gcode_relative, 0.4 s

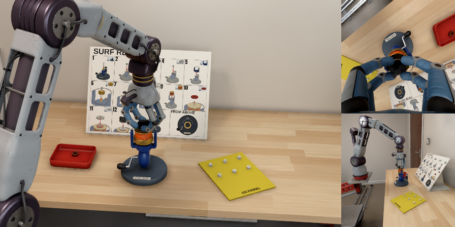R 766 -255 163, 0 1 -100, 50 86 1, 12, tips 18 -15 129, 18 13 130, -18 12 130, -18 -13 130. Camera -517 -414 952, 87 5 -50, 7 -100 1

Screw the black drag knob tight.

G91 G1 X-0.5 Y0.1 Z0.6 A-0.2 B0.4 C-50.6 S0.0
